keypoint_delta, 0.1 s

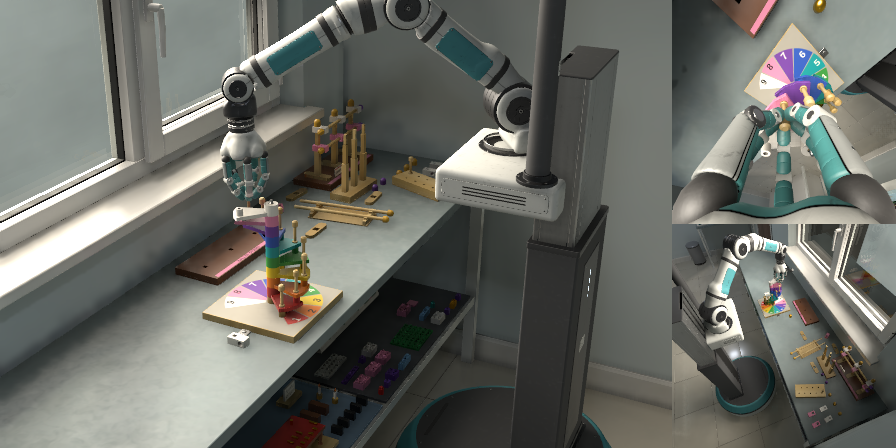R -204 859 2077, 5 100 -5, 76 -7 -64, 14, tips 0 -11 147, 12 -4 148, 10 13 148, -10 14 148, -13 -4 148. Base. Camera 1865, 0 41 91, 100 0 0

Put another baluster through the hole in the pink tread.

R499492500493501508509500494t500493499i505498499m503505499r496505499l494498499
